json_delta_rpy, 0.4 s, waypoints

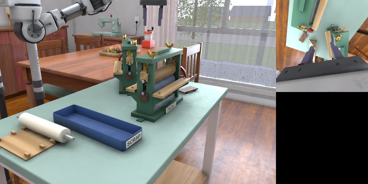R 753 153 1180, -1 -1 -100, -94 -33 1, 53. Base. Camera 965 -887 1229, -24 91 -33, 97 26 1

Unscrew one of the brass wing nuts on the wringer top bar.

{"arm": {"position": {"x": 65.0, "y": -32.1, "z": -1.8}, "rotation": {"roll": 0.5, "pitch": -0.2, "yaw": -27.2}}}
